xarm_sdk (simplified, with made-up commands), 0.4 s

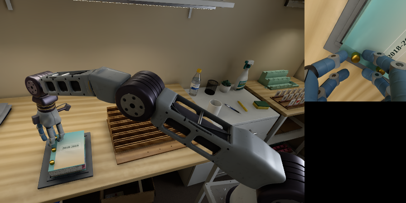R 972 -381 873, 8 9 -99, -71 71 1, 23, tips 19 -20 146, 18 19 146, -18 19 146, -18 -19 146. Base. Camera 693 164 1458, -19 -79 -58, -98 16 10
arm.set_servo_cartesian([971.6, -380.5, 873.2, 179.6, 7.0, -135.2])
arm.set_gripper_position(156)
arm.move_thumb(18.7, -19.8, 146.1)
arm.move_index(18.4, 19.3, 146.1)
arm.move_middle(-18.4, 19.0, 146.3)
arm.move_ring(-18.4, -19.0, 146.1)
base.move(0.0, 0.0, 0.0)

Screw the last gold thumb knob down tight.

arm.set_servo_cartesian([974.4, -376.3, 875.1, 179.6, 7.0, -135.2])
arm.set_gripper_position(101)
arm.move_thumb(18.7, -15.8, 146.1)
arm.move_index(18.4, 15.3, 146.1)
arm.move_middle(-18.4, 15.0, 146.3)
arm.move_ring(-18.4, -15.0, 146.1)
